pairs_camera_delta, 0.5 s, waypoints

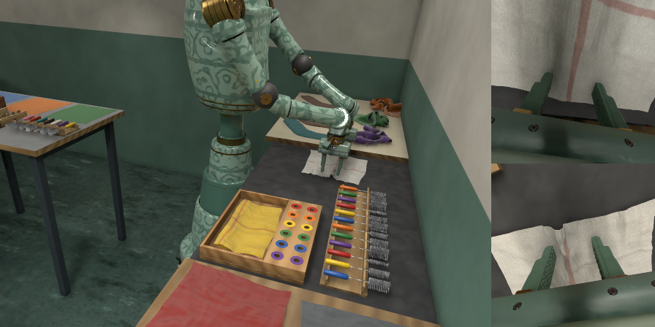R 331 27 1428, -5 90 43, -92 -21 32, 50. L 403 -41 1579, -5 90 44, -92 -21 32, 55. Base. Camera 646, 5 -90 -43

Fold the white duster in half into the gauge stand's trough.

R: position x=+0 y=+0 z=+0 rotation rx=+0.0 ry=-0.1 rz=+0.1 | L: position x=+0 y=+1 z=+0 rotation rx=+0.1 ry=+0.0 rz=+0.1 | base forward=+0 left=+0 turn_left=+0.0
